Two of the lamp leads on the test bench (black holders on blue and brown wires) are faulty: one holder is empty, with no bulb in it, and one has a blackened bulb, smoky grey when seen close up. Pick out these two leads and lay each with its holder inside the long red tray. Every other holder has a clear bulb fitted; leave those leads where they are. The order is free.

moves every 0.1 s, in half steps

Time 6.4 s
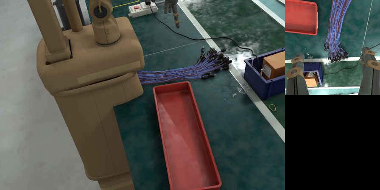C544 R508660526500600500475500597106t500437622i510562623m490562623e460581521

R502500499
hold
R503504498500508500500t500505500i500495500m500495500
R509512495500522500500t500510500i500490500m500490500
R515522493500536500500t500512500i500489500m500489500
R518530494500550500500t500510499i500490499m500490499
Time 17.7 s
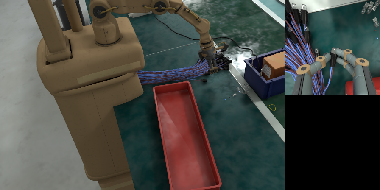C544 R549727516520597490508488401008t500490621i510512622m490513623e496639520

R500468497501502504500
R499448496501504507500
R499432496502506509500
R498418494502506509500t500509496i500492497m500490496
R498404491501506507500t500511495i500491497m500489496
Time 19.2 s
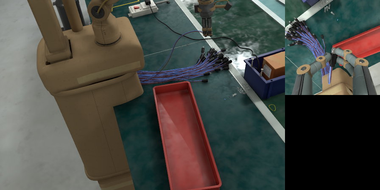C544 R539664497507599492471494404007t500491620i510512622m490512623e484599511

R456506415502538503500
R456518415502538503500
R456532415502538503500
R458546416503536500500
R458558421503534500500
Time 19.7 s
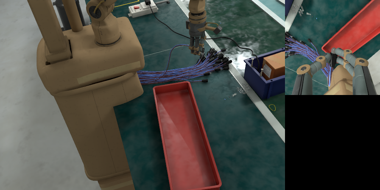C544 R527670475503600494440497420007t500491620i510512622m490512623e479598500

R461568424501534502500
R463574427501534502500
R465574429500532500500
R465574429500532500500
R463574430500532500500
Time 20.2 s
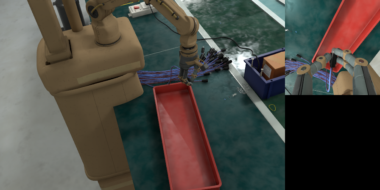C544 R517689455501600496419499442005t500491620i510510622m490512623e479608487

R463576430500532500500
R465576429500532497500i500493498m500487495
R465576429499532496500
R465576429498532497500
R470580432492530493500
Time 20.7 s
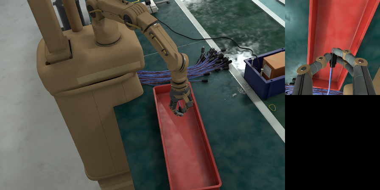C544 R507709436502600497405501468005t500491620i510510622m490512623e475628474

R478584436487528490500
R487582444482524486500
R496578452478518482500
R502566463478514482500
R502552473480510485500
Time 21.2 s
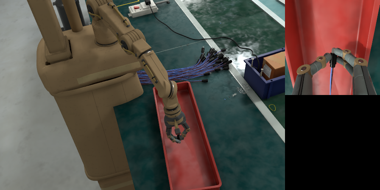C544 R503729422513597482402511487005t500491620i510510622m490512623e470649472

R502536483484506490500
R503524488489504493500
R502514493493502495500t500510496i500495498
R500506497496502498500t500506498i500498499m500491496
R502500499t500502500i500499500m500496499
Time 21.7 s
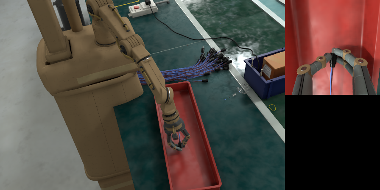C544 R503735419518594473402516489006t500491620i510510622m490512623e468654473

Rt500500499i500500499m500501500
Rt500499499i500501500
Rt500499499i500502500m500502500
Rt500498500i500502500m500502500
Rt500496500i500505500m500504499
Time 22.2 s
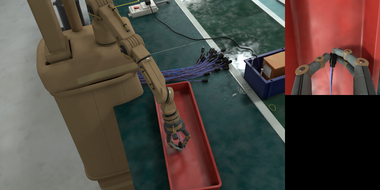C544 R503735419518594473402516489010t500489620i510512622m490515623e468654473

Rt500494501i500506500
Rt500494502i500505501m500503500
hold
Rt500497501i500502501
hold
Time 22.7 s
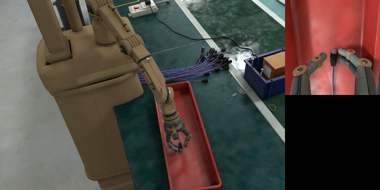C544 R503735419518594473402516489021t500482622i510518623m490518623e468654473

hold
Rt500499500
hold
R502500503
hold
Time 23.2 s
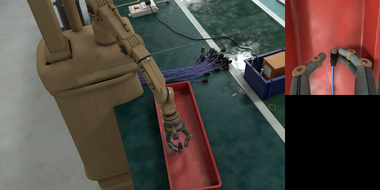C544 R503735419518594473402516489023t500480622i510518623m490519623e468653473

hold
hold
hold
hold
hold
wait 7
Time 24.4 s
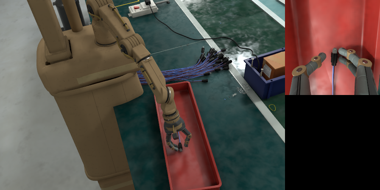C544 R504735420518594473402516489023t500480622i510518623m490519623e469653473

R502490506505498503500
R504476512511498507500
R505458519513496510500
R505446526518494514500
R512436541521490517500
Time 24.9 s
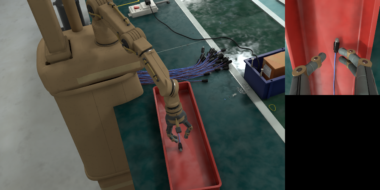C544 R505725424511598485401509487023t500480622i510518623m490519623e471647472

R518432559521484517500t500497500i500503500m500503500
R525446574517476515500t500492500i500508500m500508500
R531466585513470513500i500508500
R536484591507466509500
R537494593503464508500
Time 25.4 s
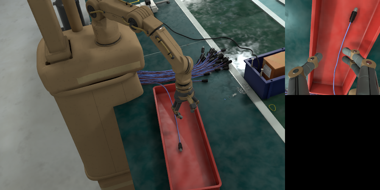C544 R512715446501600496407500463038t500473622i510526623m490526623e479630478

R538498594502464506500
R538498594502464503500
R537500593501464502500
R539500592498464501500
R539500592498464501500
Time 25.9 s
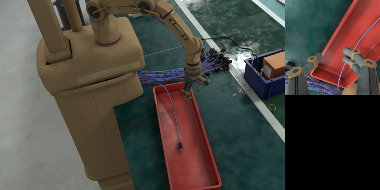C544 R522714468499600495423496437039t500472622i510527623m490526623e487622491

R540500593500464500500
R539498592501464502500
R539500592500464500500
R539512592500464500500
R536526589500464500500
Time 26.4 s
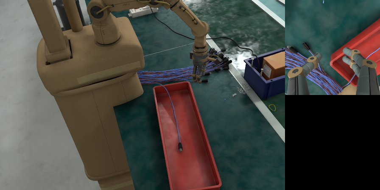C544 R533716495500600493451494413039t500472622i510527623m490526623e494623506

R534542580500468500500
R529556569499472498500
R522558551500478497500
R517552538502484496500
R512540529501488494500
